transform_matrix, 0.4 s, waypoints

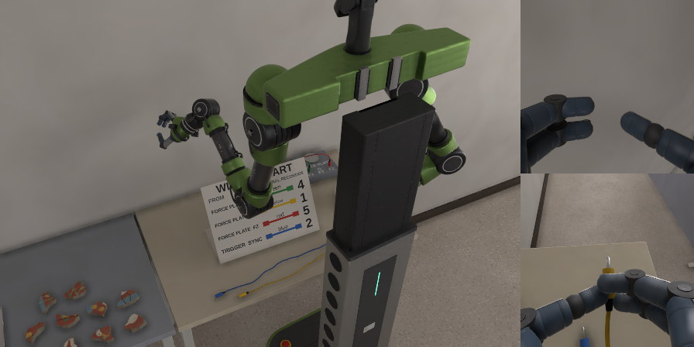R 142 -292 91, -19 -72 -67, -98 13 14, 0, tips 0 -8 129, 12 1 127, -12 12 132. L 622 387 433, 83 43 -35, -55 55 -63, 22, tips 0 20 129, 12 -19 131, -12 -19 130. Base. Camera -890 757 1487, 68 -35 -65, -48 -88 -3
right matrix: 0.011 -0.982 -0.187 0.142 -0.683 0.129 -0.719 -0.292 0.731 0.135 -0.669 0.091; gripper: 0.000; thumb: 0.000 -0.008 0.129; index: 0.012 0.001 0.127; middle: -0.012 0.012 0.132
left matrix: 0.078 -0.547 0.833 0.622 -0.719 0.548 0.428 0.387 -0.691 -0.632 -0.351 0.433; gripper: 0.022; thumb: 0.000 0.020 0.129; index: 0.012 -0.019 0.131; middle: -0.012 -0.019 0.130
base: 0.000 0.000 0.000

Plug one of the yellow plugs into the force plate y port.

right matrix: -0.253 -0.966 0.044 0.218 -0.614 0.126 -0.779 -0.317 0.747 -0.224 -0.625 0.118; thumb: 0.000 0.009 0.117; index: 0.012 -0.008 0.122; middle: -0.012 -0.009 0.117
left matrix: 0.078 -0.548 0.833 0.622 -0.720 0.547 0.427 0.388 -0.690 -0.633 -0.352 0.432; thumb: 0.000 0.021 0.130; middle: -0.012 -0.020 0.130
